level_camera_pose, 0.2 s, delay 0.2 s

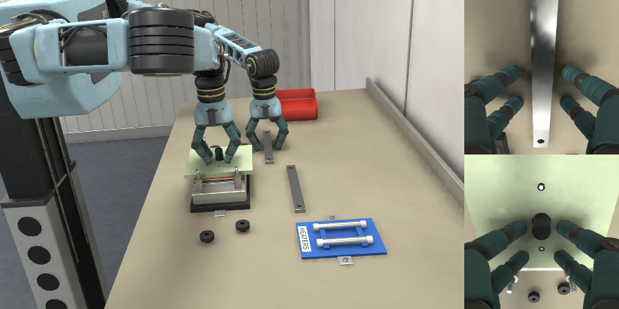R -73 440 945, 0 100 0, 100 0 -2, 28, tips 18 -22 131, 19 22 131, -19 21 131, -19 -22 131. L 49 514 1155, 0 100 0, 100 0 -3, 40, tips 19 28 132, 19 -28 131, -19 -28 131, -19 29 132. Base. Camera 530, -4 42 91, 100 9 0
R482610486500600500600500498028t500500500i500500500m500500500r500500500 L512629539500600500600500497040t500500500i500500500m500500500r500500500 B500500500

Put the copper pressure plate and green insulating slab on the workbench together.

R482610486500600500600500498017t500506500i500495500m500495500r500505500 Lt500501500i500501500m500501500r500498500
